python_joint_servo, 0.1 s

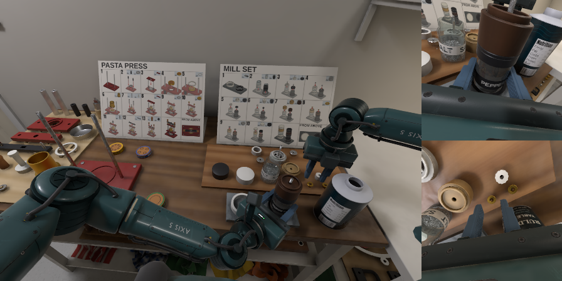R joints 76 83 -86 111 -95 81 -117, 377 -410 62, 0 0 -100, -57 -82 0, 31. L joints 73 -10 -122 95 -31 -50 -64, 329 -275 55, 42 -89 -18, -90 -43 0, 51. Torso joints 335. Base. Camera 112 -22 493, 74 -20 -64, -26 -97 0
right.servo_j([1.318, 1.443, -1.495, 1.936, -1.665, 1.421, -2.035])
right.gripper.move(0.031)
left.servo_j([1.267, -0.169, -2.129, 1.657, -0.533, -0.868, -1.124])
left.gripper.move(0.051)
torso.move(0.335)
base.move(0.000, 0.000, 0.000)

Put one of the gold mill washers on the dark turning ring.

right.servo_j([1.336, 1.431, -1.576, 1.921, -1.685, 1.362, -2.031])
left.servo_j([1.266, -0.169, -2.129, 1.656, -0.534, -0.866, -1.122])
left.gripper.move(0.041)
